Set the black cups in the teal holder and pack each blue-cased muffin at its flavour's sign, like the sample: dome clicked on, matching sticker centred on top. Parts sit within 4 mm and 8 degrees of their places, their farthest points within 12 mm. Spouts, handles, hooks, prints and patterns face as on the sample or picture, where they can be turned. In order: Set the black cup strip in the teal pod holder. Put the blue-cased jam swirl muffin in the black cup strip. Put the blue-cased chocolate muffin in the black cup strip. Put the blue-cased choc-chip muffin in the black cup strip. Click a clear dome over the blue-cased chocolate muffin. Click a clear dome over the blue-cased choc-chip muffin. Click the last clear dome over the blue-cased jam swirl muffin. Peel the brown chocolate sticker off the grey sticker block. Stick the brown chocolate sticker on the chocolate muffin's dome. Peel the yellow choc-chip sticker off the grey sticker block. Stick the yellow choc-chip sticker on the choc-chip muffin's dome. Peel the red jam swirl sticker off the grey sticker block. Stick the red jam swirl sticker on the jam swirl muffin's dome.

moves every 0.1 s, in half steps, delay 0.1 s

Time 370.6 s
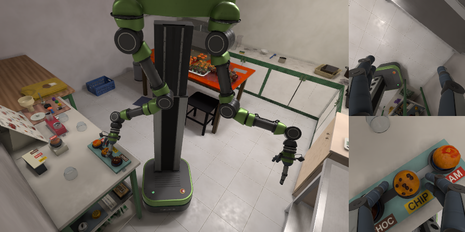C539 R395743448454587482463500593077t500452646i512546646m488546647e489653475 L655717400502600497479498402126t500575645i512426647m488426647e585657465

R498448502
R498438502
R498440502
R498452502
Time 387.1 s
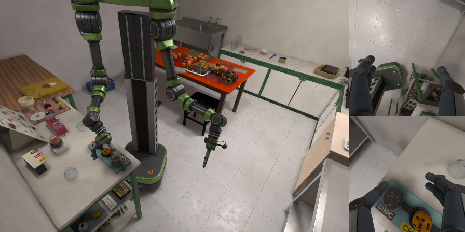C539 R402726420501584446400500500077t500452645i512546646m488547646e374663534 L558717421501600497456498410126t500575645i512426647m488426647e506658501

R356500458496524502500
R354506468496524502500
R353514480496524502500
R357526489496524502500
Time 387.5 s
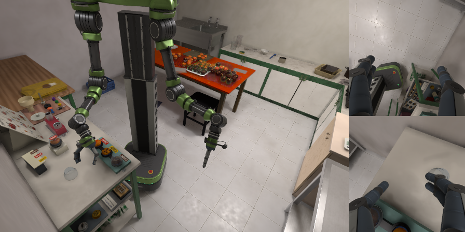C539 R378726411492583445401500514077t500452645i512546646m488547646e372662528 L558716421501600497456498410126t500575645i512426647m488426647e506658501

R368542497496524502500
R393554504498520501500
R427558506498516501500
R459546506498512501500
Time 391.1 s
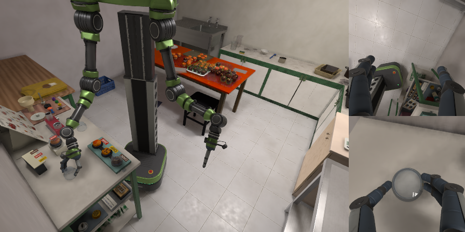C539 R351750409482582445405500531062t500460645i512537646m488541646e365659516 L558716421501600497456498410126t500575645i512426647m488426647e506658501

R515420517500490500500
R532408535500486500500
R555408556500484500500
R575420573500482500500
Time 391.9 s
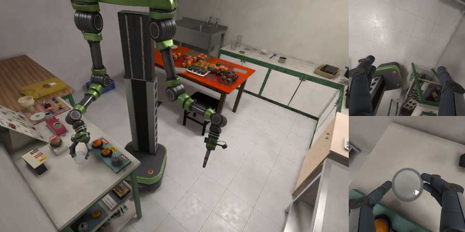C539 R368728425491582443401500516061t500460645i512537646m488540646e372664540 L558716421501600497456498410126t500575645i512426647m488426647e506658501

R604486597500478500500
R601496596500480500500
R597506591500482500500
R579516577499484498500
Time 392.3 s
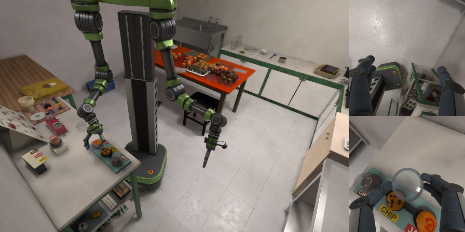C539 R385726440497582443400499505061t500460645i512537646m488540646e374663556 L558717421501600497456498410126t500575645i512426647m488426647e506657501

R556528557499486498500
R532528534499490498500
R515522517
hold
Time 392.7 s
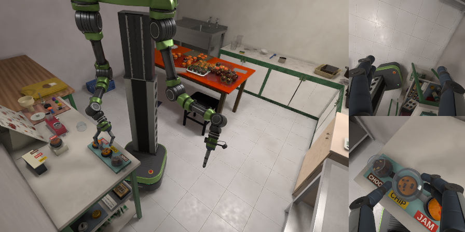C539 R394730448501582442400500498061t500460645i512537646m488540646e373662563 L558716421501600497456498410126t500575645i512426647m488426647e506657501

hold
hold
hold
R501514502
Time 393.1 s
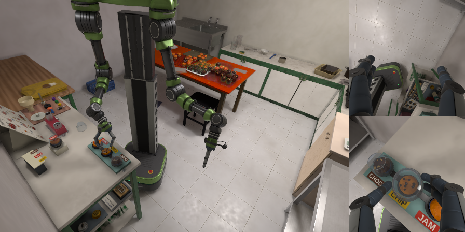C539 R395731449502582442400500497061t500460645i512537646m488540646e373662564 L558717421501600497456498410126t500575645i512426647m488426647e506657501

R501528502
R500544500
R498550501
R499548503
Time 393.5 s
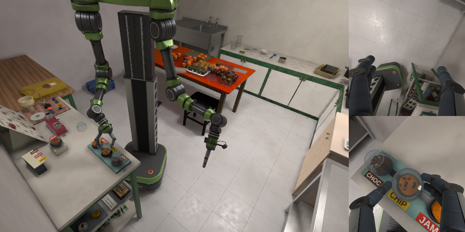C539 R395735448502582442400500497062t500460645i512537646m488541646e373662562 L558717421501600497456498410126t500575645i512426647m488426647e506657501

R499540503
R499528503
R499520503
R499516503
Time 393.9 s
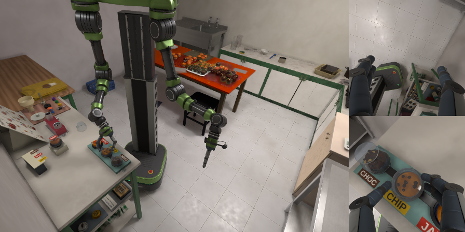C539 R395742449502582442400500497063t500459645i512537646m488541646e373663560 L558717421501600497456498410126t500575645i512426647m488426647e506657501

R499514503
R499518503
R499520503
R499518503
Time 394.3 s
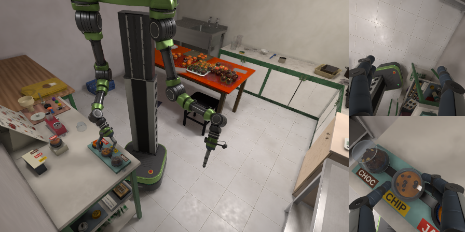C539 R395743449502581442400500497063t500459645i512538646m488542646e373663559 L558716421501600497456498410126t500575645i512426647m488426647e506657501

hold
R499506503t500509500m500491500
R497496504
R497494504
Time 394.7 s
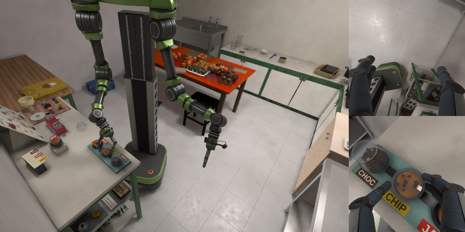C539 R395743449502581442400500497064t500459645i512538646m488542646e373663559 L558716422501600497456498410126t500575645i512426647m488426647e506657501

hold
hold
hold
hold
hold
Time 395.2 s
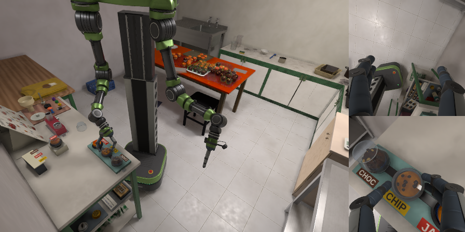C539 R395742449502582442400500497063t500460646i512538646m488542647e373663560 L558717421501600497456498410126t500575645i512426647m488426647e506658501

hold
Rt500505500i500497500m500494500
Rt500501500i500499500m500499500
Rt500499500i500501500m500501500
Rt500497500i500503500m500503500
Rt500496500i500504500m500504500
Rt500494500i500507500m500505500
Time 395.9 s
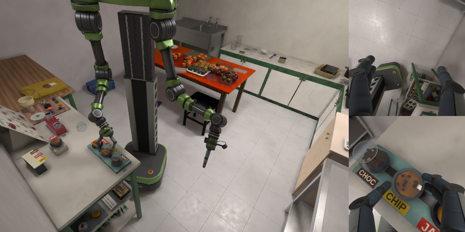C539 R395742449502582442400500497068t500457646i512540647m488544647e373663560 L558716421501600497456498410126t500575645i512426647m488426647e506657501

Ri500506500m500503500
Rt500497500m500501500
R498492501m500499500
R498476501
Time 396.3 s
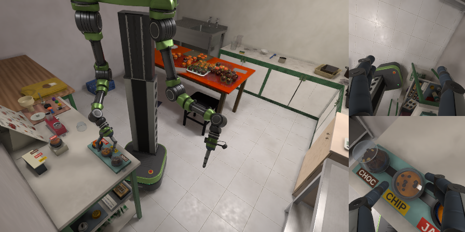C539 R395742449502582442400500497077t500452646i512546647m488548647e373663560 L558717421501600497456498410126t500575645i512426647m488426647e506657501

R496456502500498500500
R492436502500492500500
R476424500500484500500
R442420499500474500500
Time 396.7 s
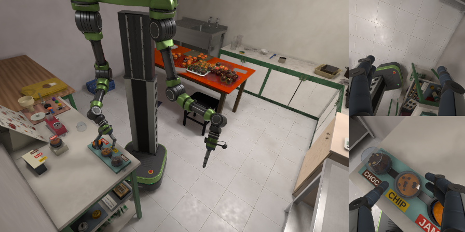C539 R395736449503582442400500495077t500452646i512546647m488547647e373662561 L558717421501600497456498410126t500575645i512426647m488426647e506657501

R406430498500470500500
R377448501503470501500
R360468509503476501500
R352484515503482501500
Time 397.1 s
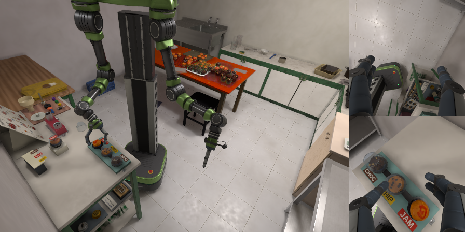C539 R381725448512582444402500479077t500452646i512546647m488547647e376663559 L558717421501600497456498410126t500575645i512426647m488426647e506657501

R351494527503488501500
R354498539503496501500
R358498550503502501500
R365500565503510501500
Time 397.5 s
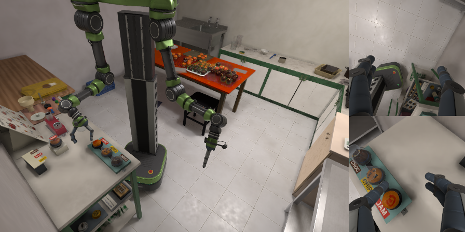C539 R358724452516583446404500473077t500452646i512546647m488547647e377664551 L558716421501600497456498410126t500575645i512426647m488426647e506657501

R373500578503518501500
R386502595503524501500
R401500607503532501500
R416502620504538503500
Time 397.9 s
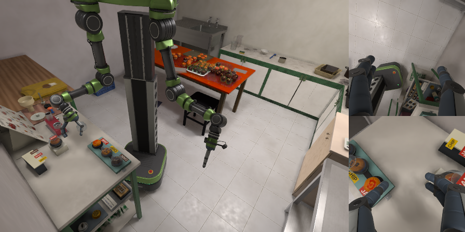C539 R339724464511583445402501482077t500452646i512546647m488547647e378664549 L558716421501600497456498410126t500575645i512426647m488426647e506657501

R433500625504544503500
R452502627503548501500
R468502622503552501500
R480504616503552501500
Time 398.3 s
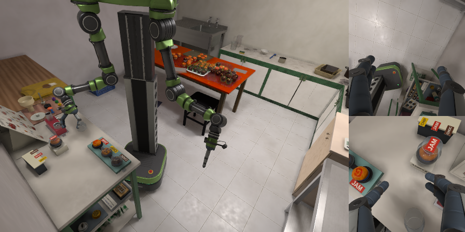C539 R328724483498584445400500505077t500452646i512546647m488547647e386663551 L558716421501600497456498410126t500575645i512426647m488426647e506657501

R490510609503552501500
R497516601503552501500
R504524591502552499500
R508532581502552499500
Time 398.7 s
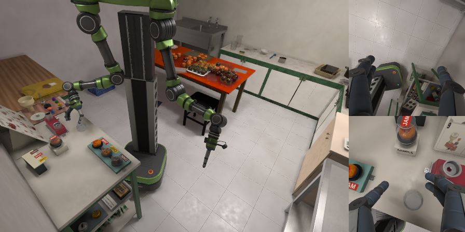C539 R326725500483584449405500532077t500452646i512546647m488547647e400660550 L558717421501600497456498410126t500575645i512426647m488426647e506657501

R509542569502552499500
R508550554502548499500
R505550538502542499500
R502544523503534501500
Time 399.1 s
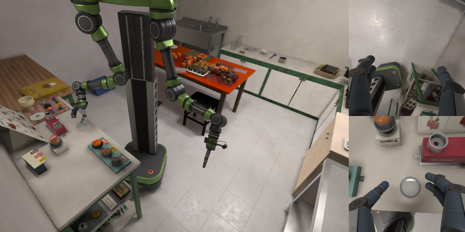C539 R327732511470585456418501557077t500452646i512546647m488547647e409657545 L558717421501600497456498410126t500575645i512426647m488426647e506657501

R502536513502526499500
hold
R500512504500508500500
hold
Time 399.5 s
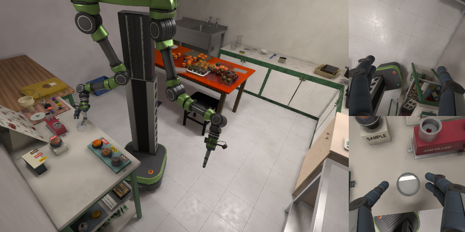C539 R327737513465585461426500567077t500452646i512546647m488547647e412655543 L558717421501600497456498410126t500575645i512426647m488426647e506657501

hold
hold
R497516504
R497534504
R497552504
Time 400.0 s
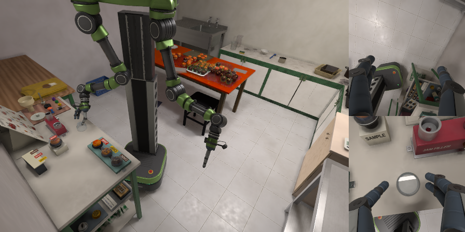C539 R327737513464585461427500568077t500452646i512546647m488547647e413655543 L558717421501600497456498410126t500575645i512426647m488426647e506657501

R497562504
R497558504
R499548503
R497530504
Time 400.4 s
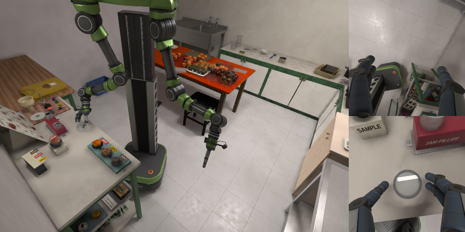C539 R327746513464585461427500568077t500452646i512546647m488547647e409657543 L558717421501600497456498410126t500575645i512426647m488426647e506657501

R499516503
hold
hold
hold
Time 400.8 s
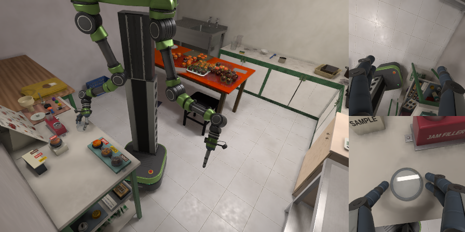C539 R327750513464585461427500568077t500452646i512546647m488547647e407658543 L558717421501600497456498410126t500575645i512426647m488426647e506657501

Rt500504500i500496500m500496500
Rt500512500i500488500m500488500
Ri500488500m500488500
Rt500501500i500499500m500499500
Rt500502500i500501500m500497500
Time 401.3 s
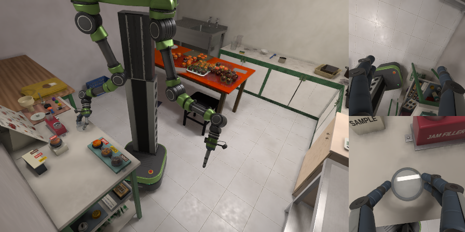C539 R327750513464585461427500568066t500458646i512539647m488542647e407658543 L558717421501600497456498410126t500575645i512426647m488426647e506657501

Rt500506499i500499499m500495499
Ri500497499
Rt500508499i500495500m500492500
Rt500508499i500495500m500491499
Ri500494500m500490499
Rt500508499
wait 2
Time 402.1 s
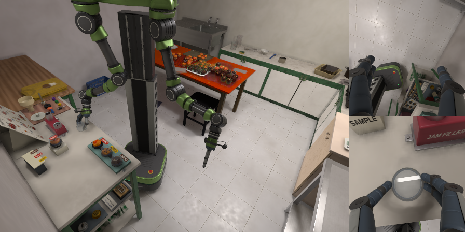C539 R327750513464585461427500568062t500460645i512537647m488541646e407658543 L558717421501600497456498410126t500575645i512426647m488426647e506657501

R499488503
R499474503
R499454503
R499442503
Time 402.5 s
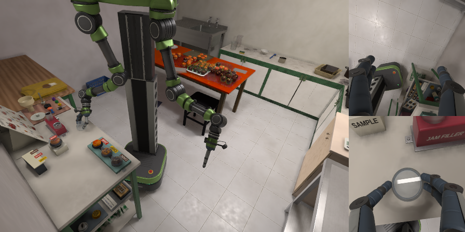C539 R327748513464585461427500568061t500460645i512537647m488541646e408657543 L558717421501600497456498410126t500575645i512426647m488426647e506657501

R498444501
R498454501
R498470501
hold
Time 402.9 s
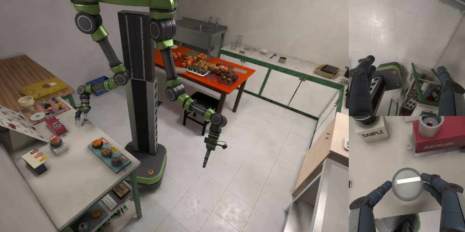C539 R327740513464585461427500568061t500460645i512536647m488540646e411656543 L558717421501600497456498410126t500575645i512426647m488426647e506657501

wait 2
R499500503
hold
B499499503
B496497510
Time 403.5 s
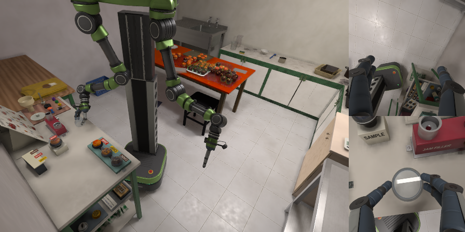C539 R327738513464585461427500568061t500460645i512536647m488540646e412656543 L558717421501600497456498410126t500575645i512426647m488426647e506657501

B492494522
B487490534
B483486545
B480483554
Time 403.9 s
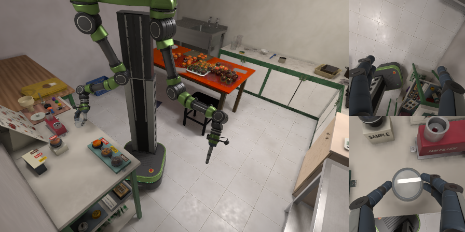C539 R328739510466585459423500564061t500460645i512536647m488540646e411656545 L564717432501600497461498408126t500575645i512426647m488426647e507658509

B477481562
B475478569
B473476575
B472475579
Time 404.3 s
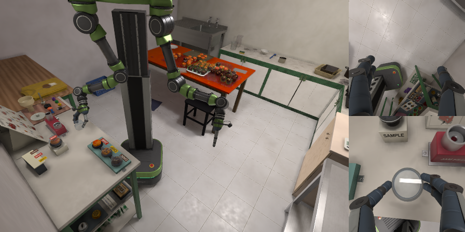C539 R330738505473585455414500552061t500460645i512536647m488540646e406656552 L575716462502600497475498403126t500575645i512426647m488426647e507658533

B472475581
B472475581
B472475580
B473477576
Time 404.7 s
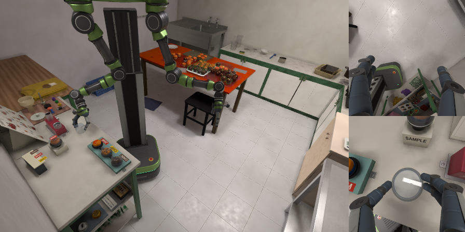C539 R336738494485585449404500528061t500460645i512536647m488540646e399656559 L584716517502600498501498400126t500575645i512426647m488426647e501657564

B475478571
B477481563
B480483555
B483486545
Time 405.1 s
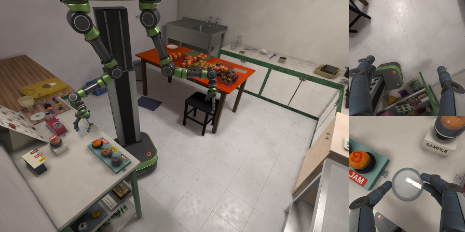C539 R343738488496585447400500507061t500460645i512536647m488540646e391656564 L581716562503600498521498402126t500575645i512426647m488426647e490657591

B487489535
B491493524
B496497512
hold
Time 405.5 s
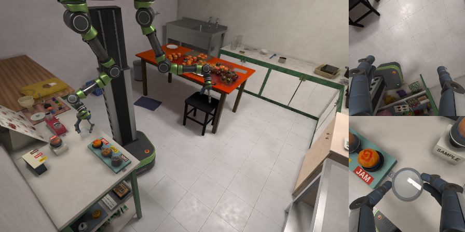C539 R347738485502585447400500496061t500460645i512536647m488540646e387656566 L575716584503600498532497405126t500575645i512426647m488426647e482657603

hold
R499488496500494500500 B500500500
R497474490500488500500
R492458474500476500500
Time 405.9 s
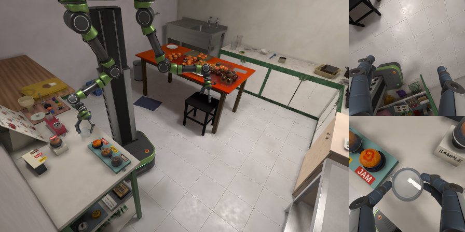C539 R348738485502585447400500495061t500460645i512536647m488540646e386656566 L576717585503600499532498405126t500575645i512426647m488426647e482657604

R489450454500468500500
R494452428500460500500
R503458410500456500500
R521468399501454498500
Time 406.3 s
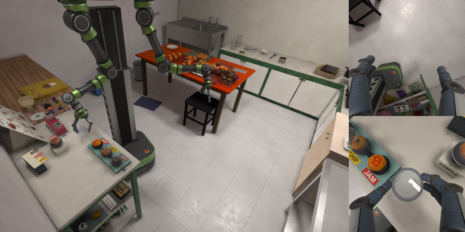C539 R347731479510585448402500480061t500460645i512536647m488540646e380658564 L575716585503600499533498405126t500575645i512426647m488426647e482657604

R543478405501454498500
R572486430501454498500
R595492460500454500500
R606500494498458499500
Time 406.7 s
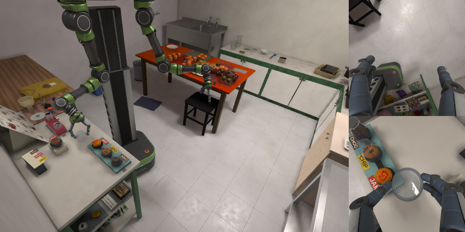C539 R353727464523585453410500457061t500460645i512536647m488540646e367662556 L575716585503600499533498405126t500575645i512426647m488426647e482657604

R603508516498462499500
R580518525499468497500
R554524522501476498500
R527520514
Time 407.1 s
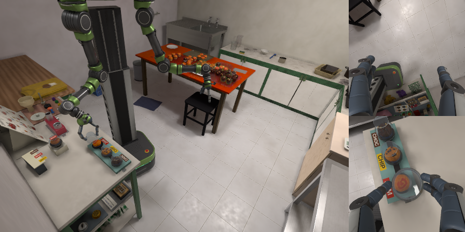C539 R370728464532585458421499438061t500460645i512536647m488540646e363662557 L575716585503600499533498405126t500575645i512426647m488426647e482657604

R511512506
hold
R499502502498498499500
hold
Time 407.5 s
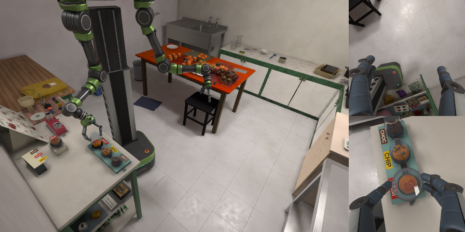C539 R373731466535585461425500434061t500460645i512536647m488540646e362662557 L575716585503600499533498405126t500575645i512426647m488426647e482657604

hold
hold
R497514501
R497530501
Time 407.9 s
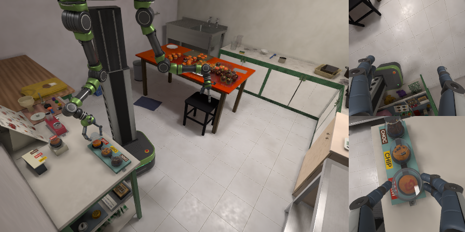C539 R374731466535585460426500433061t500460645i512536647m488540646e362662557 L575716585503600499533498405126t500575645i512426647m488426647e482657604

R497544501
R497550501
R497546501
R497540501
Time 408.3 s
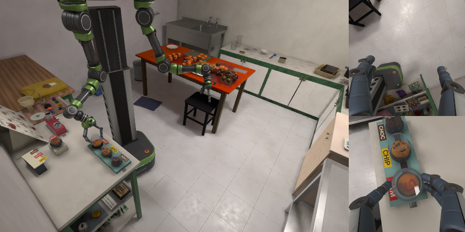C539 R374736466535585460426500433062t500460645i512536647m488541646e362663555 L575716585503600499533498405126t500575645i512426647m488426647e482657604

R497530501
R497522501
R497516501
R498514499
